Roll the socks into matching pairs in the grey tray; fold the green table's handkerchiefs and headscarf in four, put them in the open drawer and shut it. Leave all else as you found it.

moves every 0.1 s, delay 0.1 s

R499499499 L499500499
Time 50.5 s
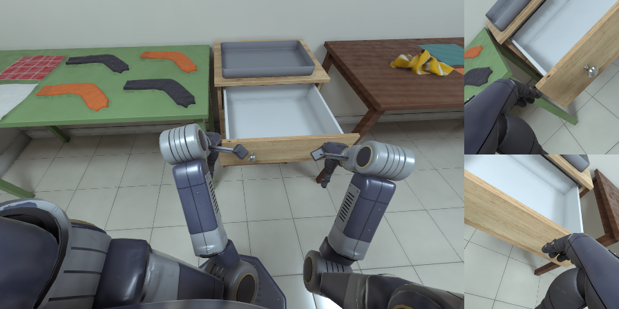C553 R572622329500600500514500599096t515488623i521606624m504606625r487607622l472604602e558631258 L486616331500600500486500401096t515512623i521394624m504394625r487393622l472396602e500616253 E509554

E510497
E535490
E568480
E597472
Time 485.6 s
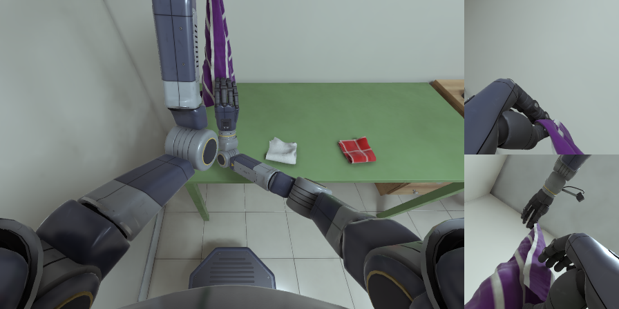C555 R490594380492466594503406466062t515508624i521586626m504585626r488586622l472588609e551616294 L483518399499556583500583444000t513458625i522452625m507450627r487453622l472451609e479581309 E500556

hold
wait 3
R500498499t500506500i500496500m500495500r500495500l500494500
hold
R500498499t500506500i500496500m500495500
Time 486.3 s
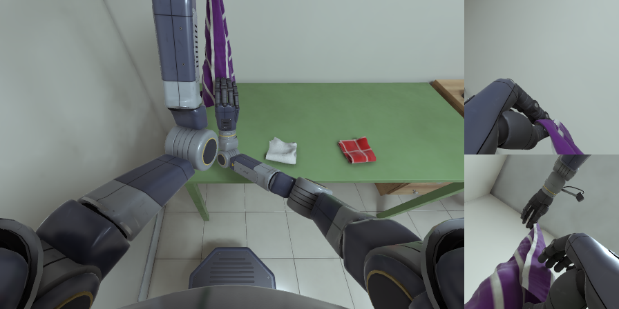C555 R490594379492466594503406466058t515511625i521584626m504583626r488583622l472585609e552616294 L483518399499556583500583444000t513458625i522452625m507450627r487453622l472451609e479581309 E500556

R500498499t500504500i500495500m500495500r500495500l500495500
R500497499t500504500i500495500m500495500r500495500l500495500
Rt500504500i500495500m500495500r500495500l500495500
R500498499t500504500i500494500m500494500r500495500l500495500
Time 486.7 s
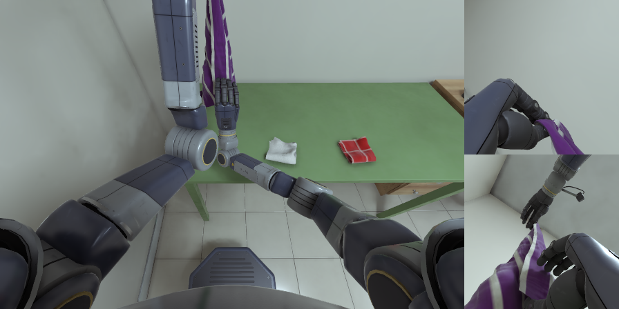C555 R490593380492466594503406466046t515517625i521578626m504577626r488577622l472578609e552616294 L483518399499556583500583444000t513458625i522452625m507450627r487453622l472451609e479581309 E500556

Rt500504500i500494500m500494500r499495500l500495500
R500498498t500504500i500494500m500494500r499494500l500495500
R500498498t500504500i500494500m500494500r500494500l500495500
Rt500505500i500494500m500494500r500494500l500495500
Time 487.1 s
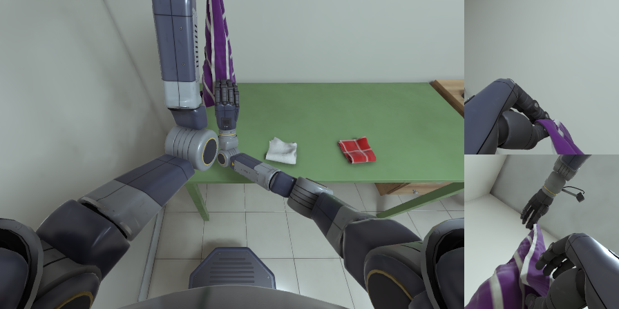C555 R490593380492466594503406466034t515521625i521571626m504570626r487571622l472572609e552616294 L483518399499556583500583444000t513458625i522452625m507450627r487453622l472451609e479581309 E500556

Rt500505500i500494500m500494500r500494500l500495500
Rt500505500i500494500m500494500r500494500l500495500
Rt500505500i500494500m500494500r500494500l500495500
Rt500505500i500494500m500494500r500494500l501495500
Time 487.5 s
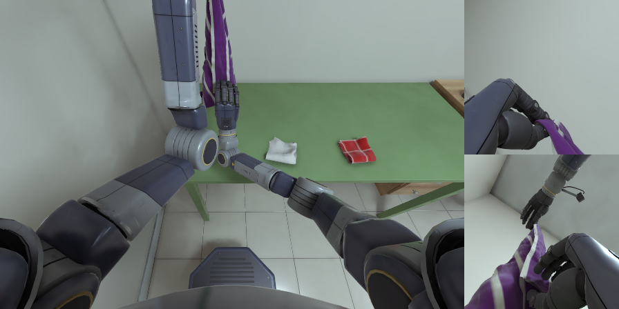C555 R490593380492466594503406466021t515527625i521563626m504562626r487563622l472566609e552616294 L483518399499556583500583444000t513458625i522452625m507450627r487453622l472451609e479581309 E500556

Rt500505500i500493500m500494500r500494500l501495500
Rt500506500i500493500m500494500r500494500l500495500
Rt500506500i500493500m500494500r500494500l500495500
Rt500506499i500493499m500494499r500494499l500495500
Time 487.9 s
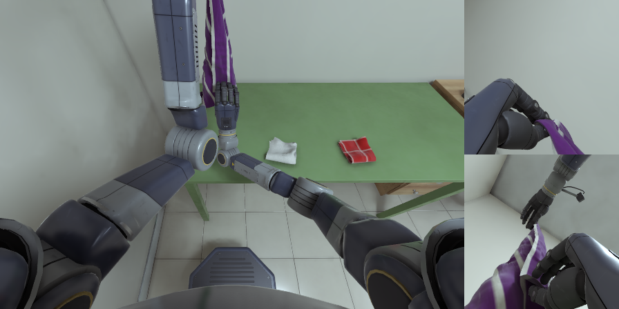C555 R490593380492466594503406466007t515533625i521555626m504555626r487556622l472560609e552616294 L483518399499556583500583444000t513458625i522452625m507450627r487453622l472451609e479581309 E500556

Rt500506499i500492498m500494499r500494499l500495500
Rt500505500m500495500r500494500l500495500
Rl500495500
Rt500506500l500495500
